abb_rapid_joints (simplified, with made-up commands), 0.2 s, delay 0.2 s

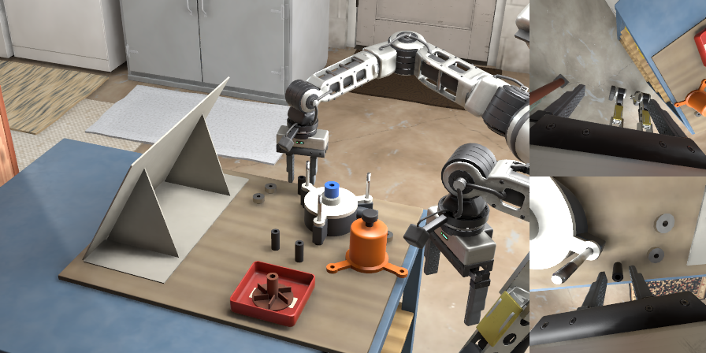R joints 116 72 -122 92 -82 82 -40, 432 -431 55, 0 0 -100, 84 -54 0, 40. L joints 128 44 -108 95 118 -97 49, 434 212 233, 0 0 -100, 0 -100 0, 110. Torso joints 348. Base. Camera 949 947 963, -25 -81 -52, -95 30 -1
T_ROB_R: MoveAbsJ [115.5,71.7,-121.9,92.1,-82.4,82.2,-39.9], v10, fine, tool0;
T_ROB_R: g_MoveTo 39.6;
T_ROB_L: MoveAbsJ [128.2,44.0,-108.2,95.4,117.5,-96.9,48.8], v10, fine, tool0;
T_ROB_L: g_MoveTo 110.0;
Set_torso [348.4];
Set_base [0.0,0.0,0.0];

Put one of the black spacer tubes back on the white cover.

T_ROB_R: MoveAbsJ [114.0,71.6,-122.2,92.2,-82.9,80.4,-39.7], v30, fine, tool0;
Set_base [0.1,0.0,0.0];
